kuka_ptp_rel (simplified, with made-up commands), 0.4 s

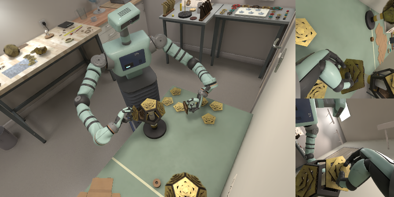R joints 71 54 -56 58 -36 108 38, 544 -163 236, -9 89 -45, -30 41 86, 8, tips 14 24 91, 15 52 91, 5 37 56. L joints 45 43 -18 78 126 -85 102, 575 158 123, -18 -98 0, -55 10 83, 7, tips 15 -25 90, 15 -52 92, 5 -37 56. Torso joints 218. Base. Camera 1117 -202 927, -67 16 -73, 39 91 -16

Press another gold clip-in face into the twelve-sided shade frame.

R: PTP_REL {A1 0.13, A2 -0.41, A3 -0.11, A4 -0.61, A5 -0.25, A6 0.64, A7 -0.41}
R: GRIP(0.0)
R: SET_thumb({thumb_x 1.1, thumb_y -0.1, thumb_z 0.2})
L: PTP_REL {A1 -10.20, A2 -6.42, A3 -0.42, A4 13.65, A5 -5.45, A6 18.22, A7 11.57}
L: GRIP(0.0)
